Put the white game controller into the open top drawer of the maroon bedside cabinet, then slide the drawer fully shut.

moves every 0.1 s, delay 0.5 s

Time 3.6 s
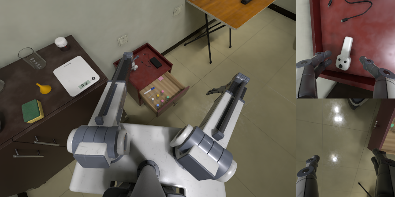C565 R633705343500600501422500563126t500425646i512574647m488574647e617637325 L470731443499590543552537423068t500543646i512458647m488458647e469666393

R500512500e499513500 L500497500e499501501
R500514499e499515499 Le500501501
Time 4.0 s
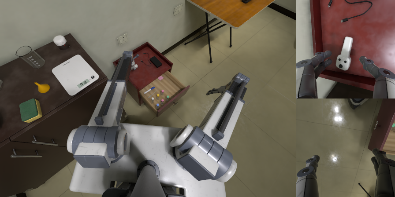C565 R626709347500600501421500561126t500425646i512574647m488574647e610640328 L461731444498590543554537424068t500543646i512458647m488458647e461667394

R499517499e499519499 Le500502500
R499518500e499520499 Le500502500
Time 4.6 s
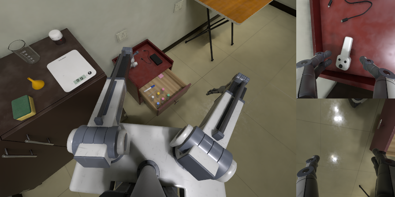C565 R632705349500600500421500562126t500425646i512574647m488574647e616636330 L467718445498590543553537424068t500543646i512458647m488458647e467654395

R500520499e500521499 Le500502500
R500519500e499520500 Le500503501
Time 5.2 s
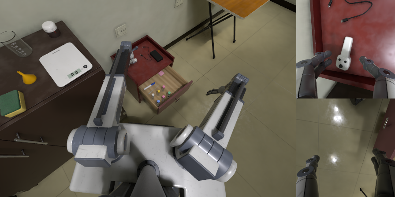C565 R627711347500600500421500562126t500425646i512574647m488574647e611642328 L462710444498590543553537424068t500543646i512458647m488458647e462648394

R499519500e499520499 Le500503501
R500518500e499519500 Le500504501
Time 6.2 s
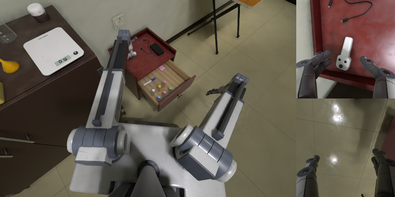C565 R629709348500600501421500562126t500425646i512574647m488574647e613640329 L465687445498590543553537424068t500543646i512458647m488458647e465629394

R500519500e499521500 Le500504502
R500518500e499520500 Le500503501
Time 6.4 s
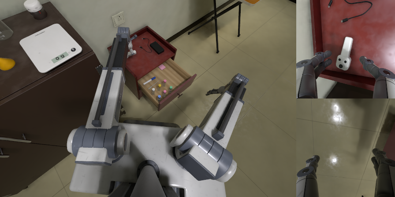C566 R628716343500600501422500562126t500425646i512574647m488574647e613647324 L464690441498590543553537424068t500543646i512458647m488458647e464632390

R499517500e499519499 Le499503501
R499515500e499517499 Le499503501
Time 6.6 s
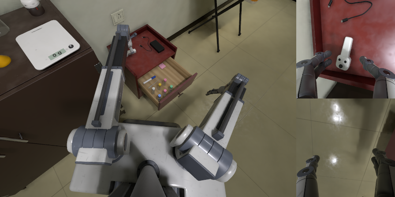C566 R627713346500600501422500562126t500425646i512574647m488574647e611644327 L463683444498590543553537424068t500543646i512458647m488458647e463626392

R500515500e500517500 L499499500e499504502
R500513500e500516499 Le500504501
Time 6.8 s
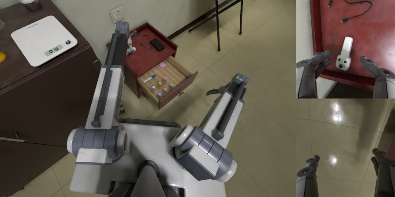C566 R626710346500600500421500562126t500425646i512574647m488574647e610641327 L462676443498590543553537424068t500543646i512458647m488458647e462619392

R500511499e499514499 Le500503501
R500509499e499511499 Le500502501
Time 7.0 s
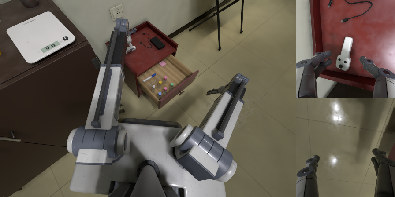C565 R626706344500600500422500562126t500425646i512574647m488574647e610637325 L462668442498590543553537424068t500543646i512458647m488458647e462612391

R500509499e500510499 Le500502501
R500508500e500509500 L500499500e500502501
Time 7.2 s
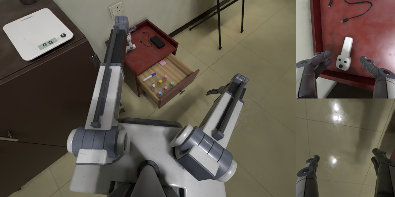C566 R628711347500600501421500562126t500425646i512574647m488574647e612642328 L463669444498590543553537424068t500543646i512458647m488458647e463614392

R500507500e500508500 Le500503501
R500504500e500506500 Le500502501
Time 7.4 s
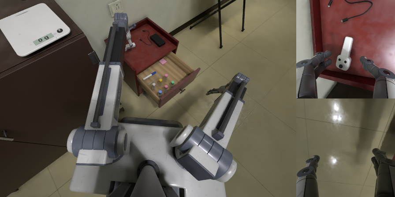C566 R628706345500600501422500562126t500425646i512574647m488574647e612637326 L464662443498590543553537424068t500543646i512458647m488458647e464607392

hold
R500500500
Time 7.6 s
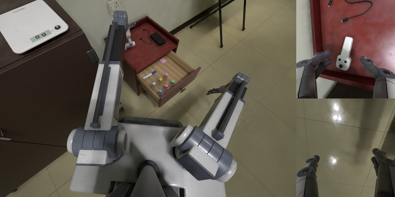C565 R627708346500600501422500562126t500425646i512574647m488574647e611640327 L463661443498590543553537424068t500543646i512458647m488458647e463607392

hold
hold
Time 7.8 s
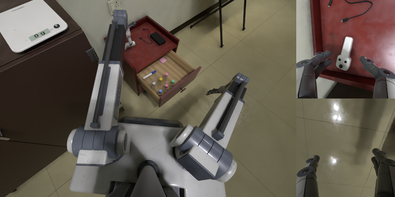C565 R626709346500600501422500562126t500425646i512574647m488574647e610640328 L462661444498590543553537424068t500543646i512458647m488458647e462607393

hold
L500501504497501498500t500497500i500503500m500503500
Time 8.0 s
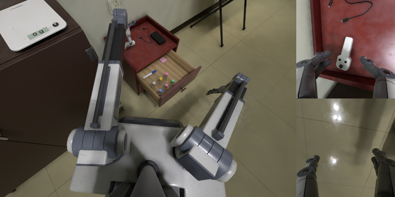C565 R626708346500600501422500562126t500425646i512574647m488574647e610640328 L462660444498590543553537424068t500543646i512458647m488458647e462605393

L500505509493501497500t500495500i500505500m500505500
L499512515490502496500t500495500i500505500m500505500
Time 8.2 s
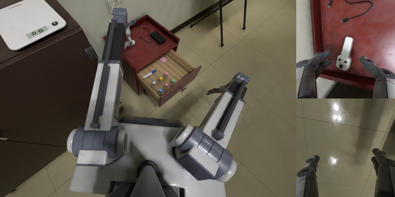C565 R629708349500600501421500562126t500425646i512574647m488574647e613640330 L464659446498590543553537424068t500543646i512458647m488458647e464605395

L500519516490502496500t500495500i500505500m500505500
L500526513493502496500t500495500i500505500m500505500
L500528508i500503500m500503500
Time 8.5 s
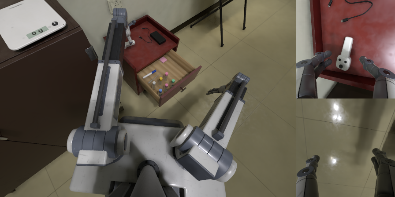C565 R629708349500600501421500562126t500425646i512574647m488574647e613640330 L464659446498590543553537424068t500543646i512458647m488458647e464605395

L500526504499500499500t500487498i500510499m500510499
L501520503t500495499i500503499m500503499
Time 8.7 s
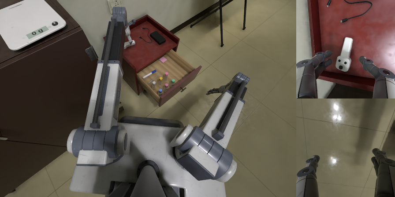C565 R629708349500600501421500562126t500425646i512574647m488574647e613640330 L464660448500592539554533422064t500541646i512460647m488460647e463605399

L501515502t500501500i500500501m500500501
L500511501i500497501m500497501
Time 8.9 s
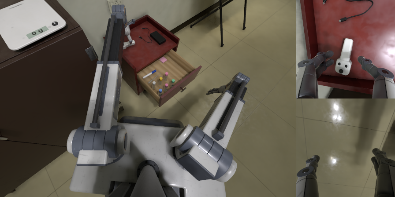C565 R629708349500600501421500562126t500425646i512574647m488574647e613640330 L464664451503595532553525419058t500538646i512463647m488463647e461607406

L500505500
L500501500
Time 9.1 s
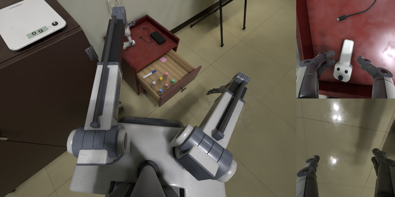C565 R629708349500600501421500562126t500425646i512574647m488574647e613640330 L464670453505596529553522418053t500536646i512465647m488465647e460612410

hold
Lt500502501
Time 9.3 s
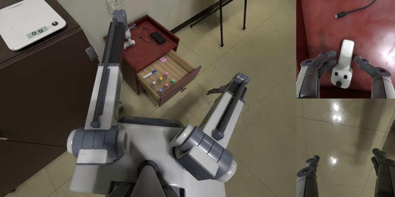C565 R629708349500600501421500562126t500425646i512574647m488574647e613640330 L464675454505596529553521418042t500529645i512470646m488470646e461616411

Lt500503501
Lt500493501i500509500m500509500
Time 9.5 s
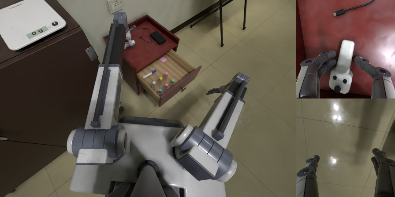C565 R629708349500600501421500562126t500425646i512574647m488574647e613640330 L465677454505596529553521418047t500532645i512468647m488468647e461618411

Lt500489501i500513500m500513500
Lt500488500i500513500m500513500
L499501500t500497499i500501499m500501499
Lt500491496i500505497m500508496
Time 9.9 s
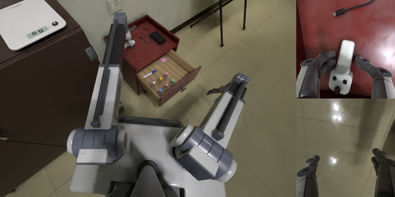C565 R629708349500600501421500562126t500425646i512574647m488574647e613640330 L465677454506596528553521418048t500532645i512468647m488468647e461618411

Lt500480491i500513494m500517493
Lt500472487i500520492m500523491
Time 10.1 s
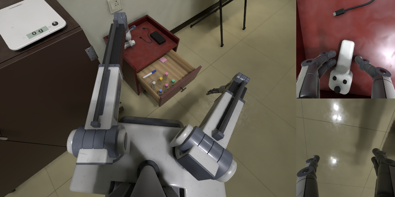C565 R629708349500600501421500562126t500425646i512574647m488574647e613640330 L465677454506596528553521418038t500528646i512474647m488473647e461618411

Lt500474488
Lt500473488i500520493m500524492
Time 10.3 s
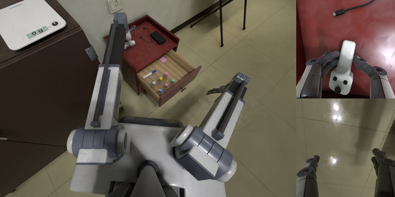C565 R629708349500600501421500562126t500425646i512574647m488574647e613640330 L465677454506596528553521418032t500526646i512478647m488475648e461618411

L500498500t500479492i500516495m500520494
L500494499t500482494i500514496m500517495
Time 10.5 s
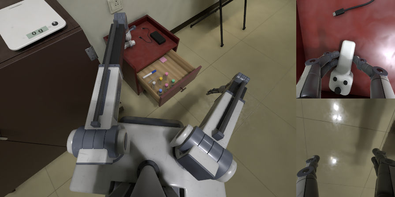C565 R629708349500600501421500562126t500425646i512574647m488574647e613640330 L465678454506596528553521418031t500525645i512478646m488475646e461618411

L500487499
L500478498i500513496
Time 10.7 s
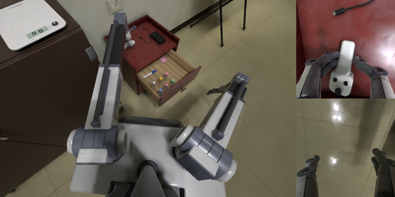C565 R629708349500600501421500562126t500425646i512574647m488574647e613640330 L465678454506596528553521418029t500523644i512479645m488476646e461619411

L499471496
L499470495t500479492i500513496m500517495
L499475495t500476490i500516495m500520494
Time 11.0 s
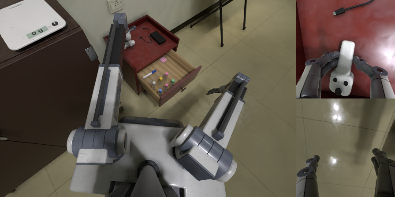C565 R629708349500600501421500562126t500425646i512574647m488574647e613640330 L465678454505596529553521418029t500523644i512479645m488476646e461619411

L499483497t500474489i500518494m500522493
Lt500472488i500519494m500523492
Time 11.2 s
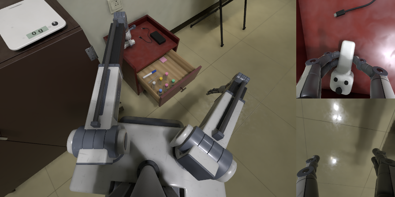C565 R629708349500600500421500562126t500425646i512574647m488574647e613640330 L465675454505596529553522418029t500524645i512479645m488476646e461617411

hold
hold
